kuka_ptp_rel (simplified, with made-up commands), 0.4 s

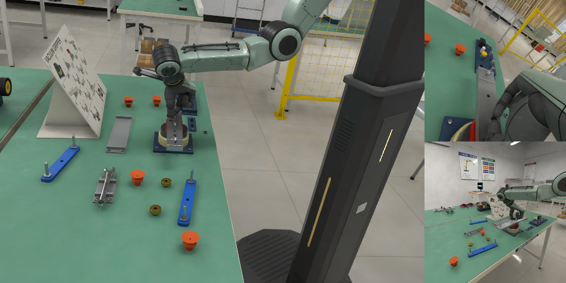R joints -73 23 62 -32 -110 125, 322 409 892, 2 -4 -100, 56 -83 5, 0, tips 22 41 129, 24 67 131, 8 54 76, -13 52 67. Torso joints 823. Base. Camera -645 1004 1432, 69 -54 -48, -56 -82 11

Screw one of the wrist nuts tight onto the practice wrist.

PTP_REL {A1 1.74, A2 4.03, A3 -6.57, A4 5.38, A5 -2.62, A6 10.97}
GRIP(0.0)
